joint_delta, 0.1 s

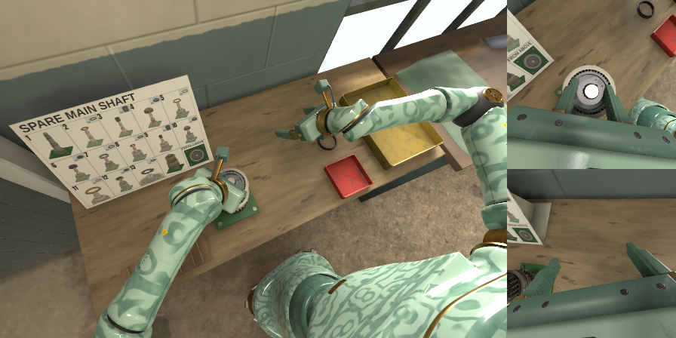R joints 98 42 -92 112 77 -85 -86, 583 -153 206, 62 8 -78, 13 -99 0, 110. L joints 87 44 -76 107 107 -75 -164, 529 96 202, 23 -50 -83, -91 -41 0, 41. Torso joints 289. Base. Camera 369 205 783, 25 -28 -93, -56 -82 10

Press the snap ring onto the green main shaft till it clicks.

R500499500498501501498500 L493498497496495502497490 B500500500
